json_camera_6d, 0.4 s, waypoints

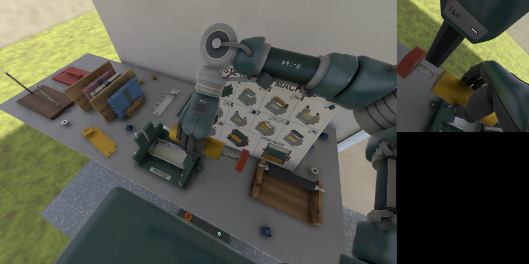R 12 29 384, 0 56 83, -43 75 -50, 43, tips 16 18 124, 20 76 125, 4 76 126, -12 76 122, -27 72 109. Base. Head 25 57. Camera 547, 0 -55 -84
{"arm": {"position": [0.012, 0.029, 0.384], "rotation": [0.905, 0.353, -0.237, -0.425, 0.753, -0.503], "gripper": 0.043, "thumb": [0.016, 0.018, 0.124], "index": [0.020, 0.076, 0.125], "middle": [0.004, 0.076, 0.126], "ring": [-0.012, 0.076, 0.122], "little": [-0.027, 0.072, 0.109]}, "base": [0.000, 0.000, 0.000], "head": [0.440, 0.989]}

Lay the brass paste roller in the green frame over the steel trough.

{"arm": {"position": [-0.058, -0.007, 0.384], "rotation": [0.908, 0.350, -0.230, -0.419, 0.756, -0.503], "gripper": 0.029, "thumb": [0.016, 0.052, 0.114], "index": [0.020, 0.057, 0.121], "middle": [0.004, 0.065, 0.123], "ring": [-0.013, 0.071, 0.121], "little": [-0.027, 0.072, 0.109]}, "base": [-0.001, 0.000, 0.000], "head": [0.440, 0.989]}
